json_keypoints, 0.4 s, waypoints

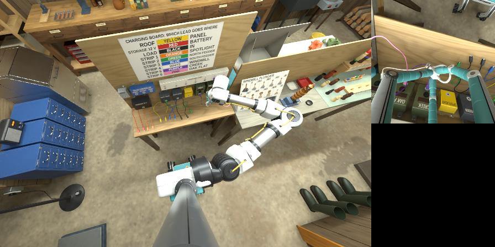R 497 -323 210, 21 -2 -98, 26 97 4, 9, tips 0 -7 196, 12 5 198, -12 6 198. Base. Camera 38 -24 1048, 37 -9 -93, -24 -97 0
{"arm": {"points": [472.1, -320.9, 326.9, 493.2, -336.9, 208.9, 500.7, -308.8, 210.1], "thumb": [0.0, -6.5, 196.3], "index": [11.8, 5.3, 198.0], "middle": [-12.1, 5.9, 198.0]}, "base": [0.0, 0.0, 0.000]}

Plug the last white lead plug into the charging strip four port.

{"arm": {"points": [475.0, -330.2, 383.8, 536.3, -347.3, 281.0, 522.3, -322.3, 272.8], "thumb": [0.0, -4.6, 195.4], "index": [-14.1, 1.0, 188.0], "middle": [14.9, 0.9, 187.0]}, "base": [0.2, -0.2, 0.001]}
